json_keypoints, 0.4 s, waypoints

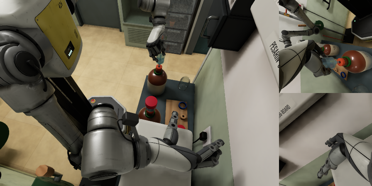R 555 -375 1128, 63 68 -37, 73 -69 -3, 104, tips 9 -10 133, 25 112 135, 7 113 135, -11 113 131. L 517 61 970, 43 -32 -84, 67 74 6, 25, tips 14 -20 134, 16 -75 135, 7 -48 68, -12 -47 60. Base. Camera 417 -483 1474, -1 53 -85, 100 0 -2
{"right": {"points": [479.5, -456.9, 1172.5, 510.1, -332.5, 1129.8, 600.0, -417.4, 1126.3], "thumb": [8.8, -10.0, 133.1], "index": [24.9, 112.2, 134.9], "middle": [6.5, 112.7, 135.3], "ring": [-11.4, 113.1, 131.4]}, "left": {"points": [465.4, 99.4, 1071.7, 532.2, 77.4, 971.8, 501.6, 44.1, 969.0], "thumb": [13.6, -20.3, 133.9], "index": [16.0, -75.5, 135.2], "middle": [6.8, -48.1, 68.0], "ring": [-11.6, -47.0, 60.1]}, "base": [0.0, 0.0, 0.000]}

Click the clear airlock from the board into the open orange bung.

{"right": {"points": [479.4, -456.7, 1172.5, 510.0, -332.3, 1129.9, 600.0, -417.1, 1126.5]}, "left": {"points": [465.5, 99.9, 1064.8, 527.2, 72.4, 964.5, 506.9, 50.2, 962.6], "thumb": [13.6, -47.2, 126.9], "index": [20.1, -50.2, 128.0], "middle": [6.8, -47.9, 67.9], "ring": [-11.6, -47.1, 60.1]}, "base": [-0.1, 0.0, 0.000]}
